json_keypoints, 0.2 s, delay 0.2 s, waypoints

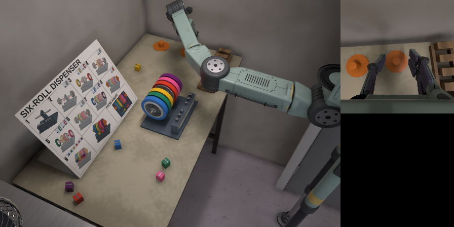R 917 -176 94, 13 -54 -83, -97 -24 0, 58. Base. Camera 180 765 864, 45 -49 -74, -74 -67 -1
{"arm": {"points": [901.2, -111.2, 194.4, 954.9, -166.3, 94.3, 878.7, -185.3, 94.7]}, "base": [0.0, 0.0, 0.000]}

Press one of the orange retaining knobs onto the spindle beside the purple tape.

{"arm": {"points": [902.4, -112.0, 179.8, 956.9, -167.1, 80.1, 880.8, -186.3, 80.0]}, "base": [-0.2, 0.3, 0.000]}
